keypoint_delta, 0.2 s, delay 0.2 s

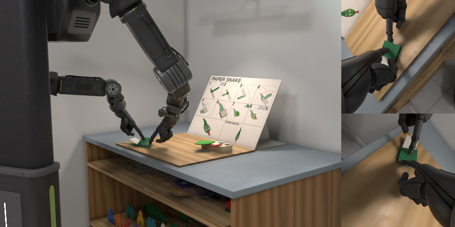R -26 362 1572, 12 98 -16, -62 20 76, 0, tips 22 70 73, 22 121 81, 5 34 54, -8 31 49, -20 31 46. L -190 334 1609, -30 94 -14, -86 -33 -39, 0, tips 22 -70 73, 22 -120 82, 4 -34 53, -8 -32 49, -20 -31 45. Base. Camera 381, 0 15 99, 100 1 0

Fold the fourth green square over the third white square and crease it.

R505490479493499488495501500i501499501m500500500r500500500l500500500 L497509497488495499487497498t500500500i500499500m500500500r500500500l500500500 B500500500
